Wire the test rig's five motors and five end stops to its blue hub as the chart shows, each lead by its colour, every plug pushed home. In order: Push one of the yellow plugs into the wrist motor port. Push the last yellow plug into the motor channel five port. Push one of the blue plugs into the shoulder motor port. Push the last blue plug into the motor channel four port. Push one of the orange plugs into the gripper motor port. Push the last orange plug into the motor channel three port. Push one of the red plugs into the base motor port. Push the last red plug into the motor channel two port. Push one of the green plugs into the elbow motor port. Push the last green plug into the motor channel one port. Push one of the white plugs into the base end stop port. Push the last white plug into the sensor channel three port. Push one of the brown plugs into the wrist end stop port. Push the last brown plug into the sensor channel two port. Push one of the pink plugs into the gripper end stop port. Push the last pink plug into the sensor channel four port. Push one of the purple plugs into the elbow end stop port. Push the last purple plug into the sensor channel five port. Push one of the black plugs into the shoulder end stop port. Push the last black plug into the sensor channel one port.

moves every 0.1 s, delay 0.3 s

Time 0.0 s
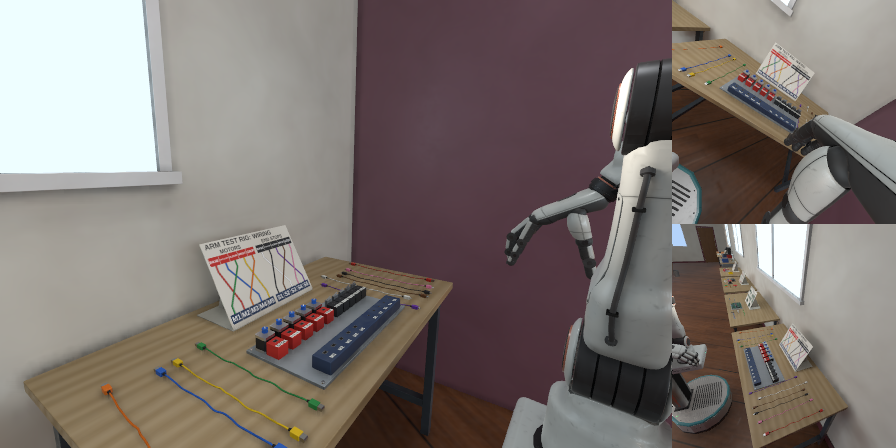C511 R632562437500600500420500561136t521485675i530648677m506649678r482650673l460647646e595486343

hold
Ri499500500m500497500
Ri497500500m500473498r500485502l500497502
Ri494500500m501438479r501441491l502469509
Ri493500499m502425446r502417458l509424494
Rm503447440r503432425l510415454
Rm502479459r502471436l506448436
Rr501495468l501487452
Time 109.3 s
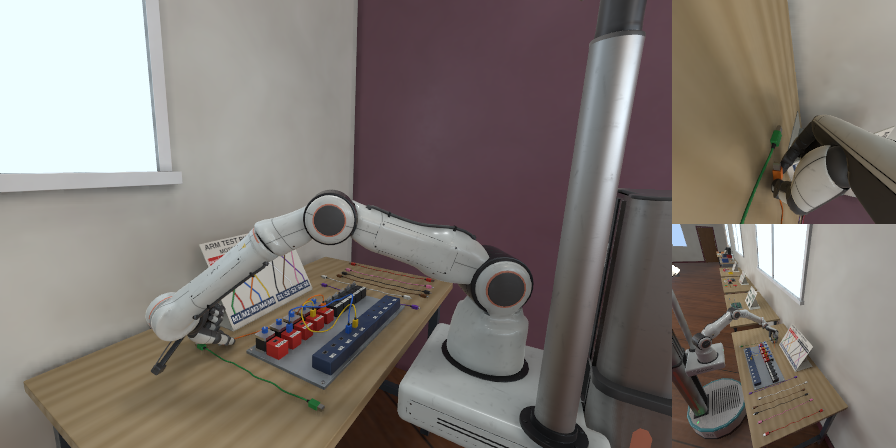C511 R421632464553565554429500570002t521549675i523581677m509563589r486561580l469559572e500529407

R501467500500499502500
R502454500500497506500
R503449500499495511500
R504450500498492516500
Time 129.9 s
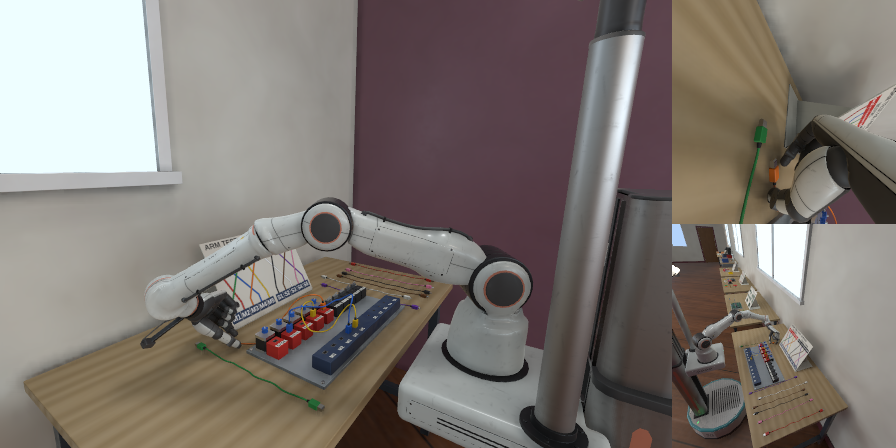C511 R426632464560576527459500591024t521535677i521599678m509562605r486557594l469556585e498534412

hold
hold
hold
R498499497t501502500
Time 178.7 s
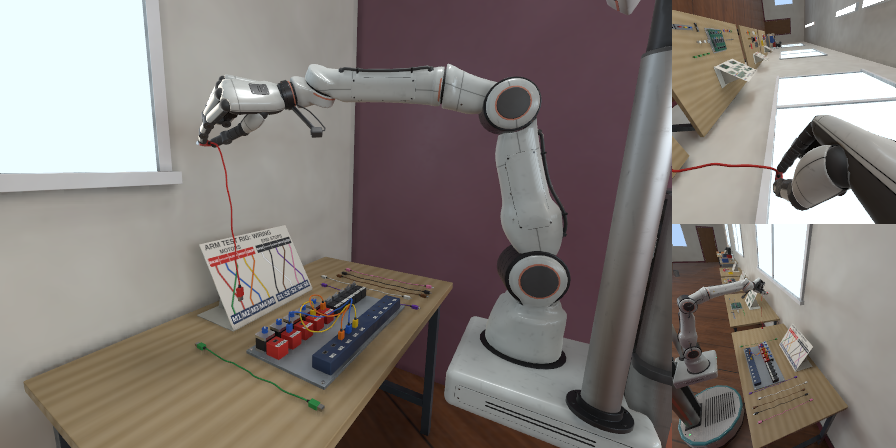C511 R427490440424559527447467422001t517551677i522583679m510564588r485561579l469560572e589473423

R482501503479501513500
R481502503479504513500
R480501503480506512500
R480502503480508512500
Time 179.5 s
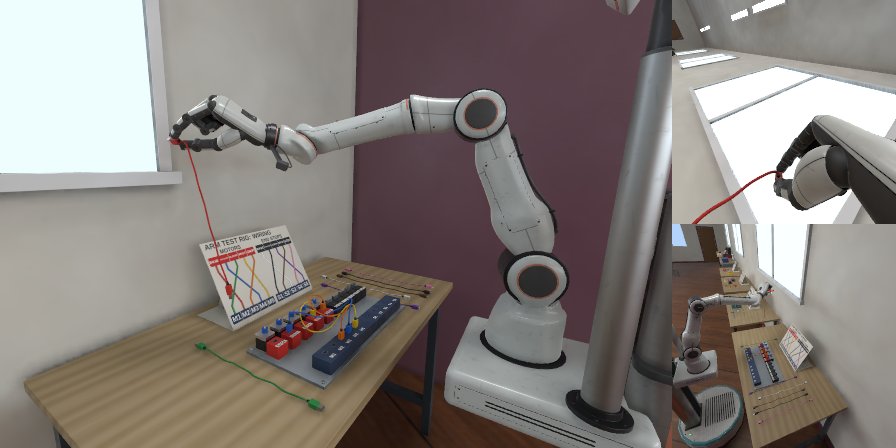C511 R409490442407536502466414461000t517552676i524582678m510564588r485561579l469560572e576478427

R478505500483515507500
R477507500482517506500
R477510500482517504500
R477515500482518502500
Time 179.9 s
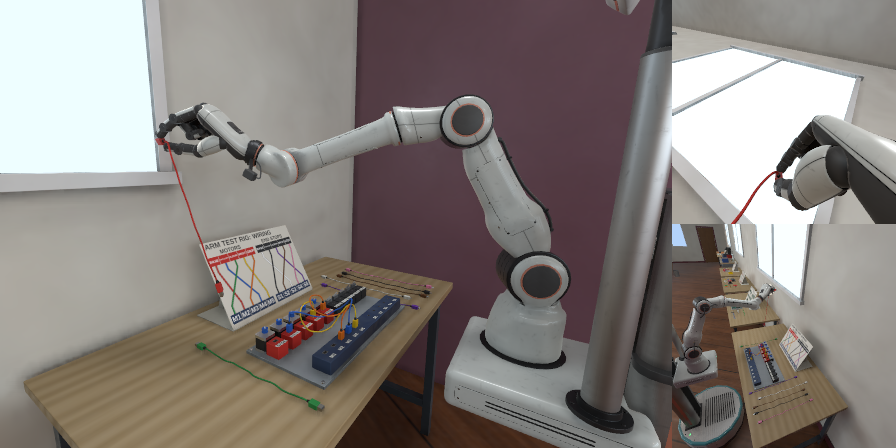C511 R399491443403524511475404491000t516552676i524582678m510564588r485561579l469560572e568482425

R478519501482518500500
R480525500481517498500t507524492
R482531501480516496500
R483537502479515493500
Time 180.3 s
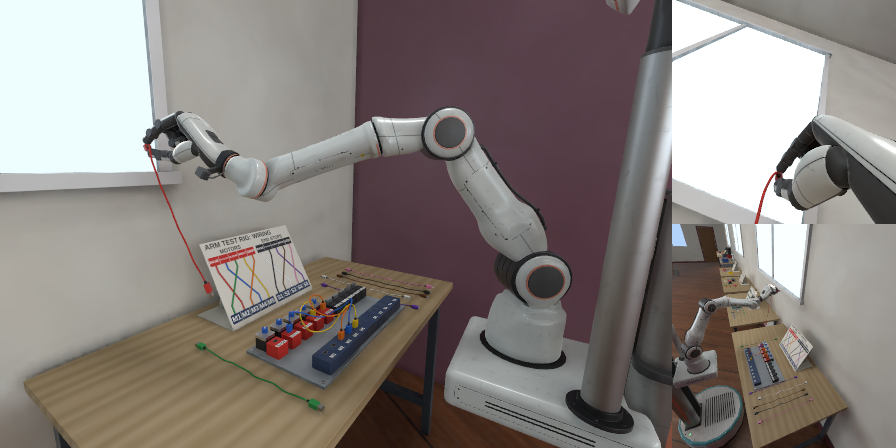C511 R390494445406522525482403519000t516552676i524582678m510564588r485561579l469560572e556489420

R485541503478514492500
R487543503477512491500
R491539502478509491500
R496531502481506492500
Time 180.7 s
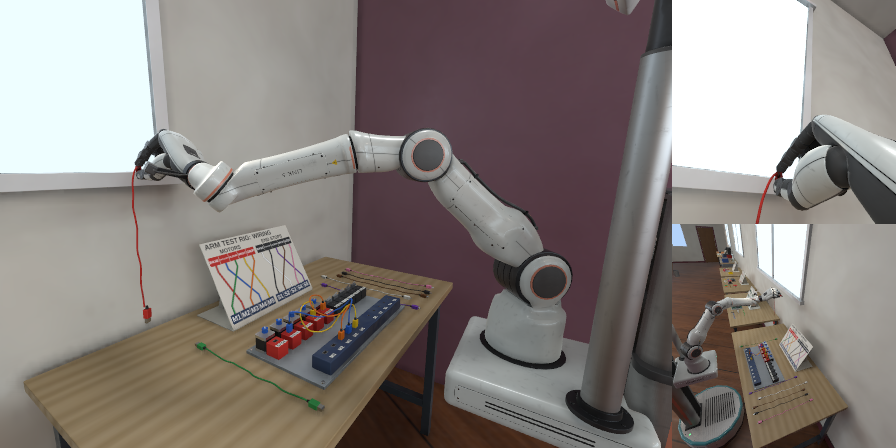C511 R380510447416538538487417554000t517552676i524582678m510564588r485561579l469560572e543500414

R499520501487504494500
R500512501493502496500
R504508501496500498500
R509509501t507522493i502479492
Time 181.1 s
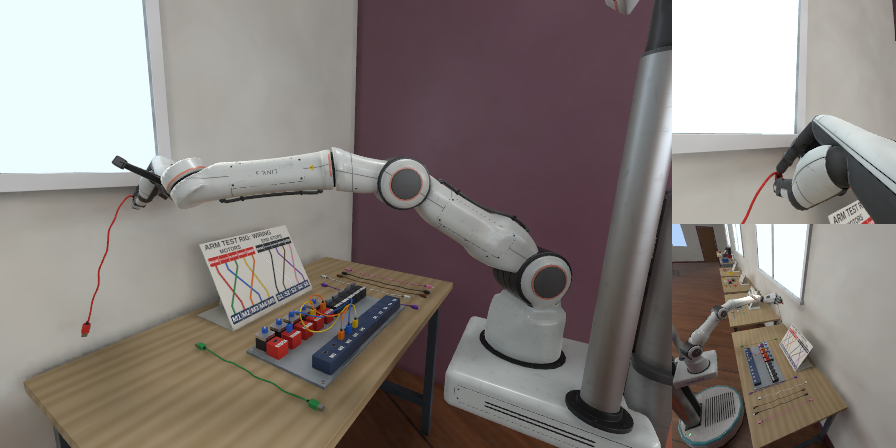C511 R375527448425557534488438578000t517552676i524582678m510564588r485561579l469560572e534513411

R515513501500501500500t507519494i502482493
R521522501499502500500t507521493i502479492
R527528501497504500500t507524492i504477491
R534531501495506500500t506525491i504476491
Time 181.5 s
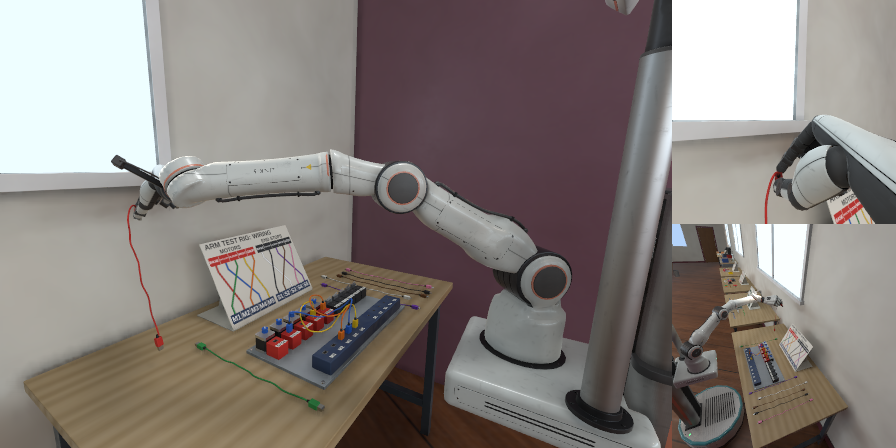C511 R376534448428563529487447584000t517552676i523582678m510564588r485561579l469560572e534513412

R540528501493508500500
R546524502491511499500
R552521503489514499500
R556521502488516499500
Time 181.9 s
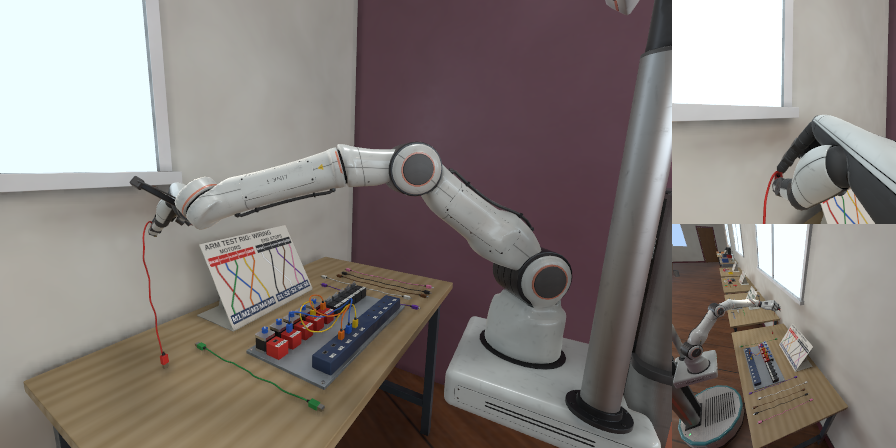C511 R387546448429564530492450587000t519552677i523582678m510564588r485561579l469560572e540504411

R561527502486518499500
R564534503483520499500
R565543504482522498500
R561546503483522498500
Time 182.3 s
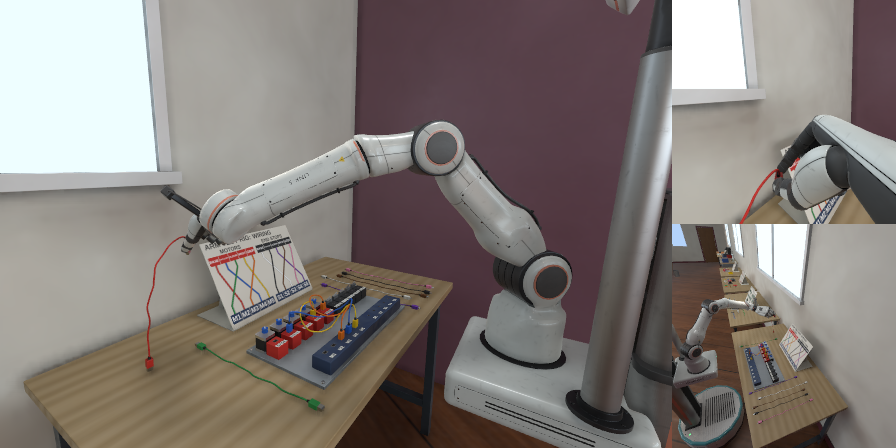C511 R409556448433567533510464593000t519552676i522582678m510564588r485561579l469560572e550494409

R555549503485520498500
R549548503486518498500
R542547503488515498500t504525491
R534544503490512499500
